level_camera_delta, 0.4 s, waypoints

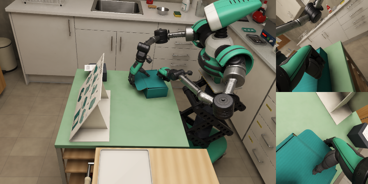R 92 823 1228, 43 89 17, -82 46 -34, 96, tips 15 -11 123, 21 107 124, 4 106 126, -13 107 122, -28 104 102. L 242 822 1254, -14 93 34, 33 36 -87, 0, tips 21 -44 81, 18 -47 124, 6 -43 75, -10 -40 66, -22 -39 60. Base. Camera 1683, 5 60 80, 100 -9 0

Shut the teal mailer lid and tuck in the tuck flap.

R500501500500500500500t500501501i500498501m500500500r500500500l500500500 L503502500500500500500t500499500i500498501m500500499r500500500l500500500 B500500500
